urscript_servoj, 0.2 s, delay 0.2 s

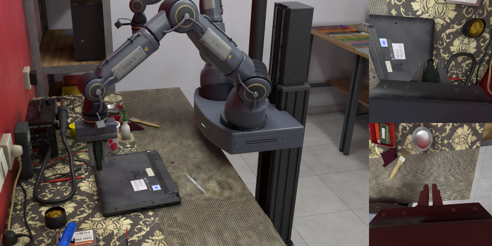R joints 0 3 -23 112 -20 59 -13, 341 -377 233, 0 0 -100, 0 -100 0, 8. L joints -10 49 -34 75 7 57 76, 565 308 129, 0 0 -100, 100 3 0, 26. Torso joints 498. Base. Camera 588 1452 747, -22 -89 -41, -97 23 1
servoj([-0.0037, 0.0516, -0.3977, 1.9468, -0.3499, 1.0365, -0.2339]) # right
rq_move(237) # right
servoj([-0.1756, 0.8538, -0.5934, 1.3030, 0.1150, 0.9987, 1.3189]) # left
rq_move(194) # left
set_torso([0.498])
set_base([0.000, 0.000, 0.0000])

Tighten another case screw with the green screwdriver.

rq_move(235) # right
servoj([-0.2874, 0.9149, -0.8062, 1.3189, 0.3151, 1.0115, 2.1025]) # left
rq_move(255) # left
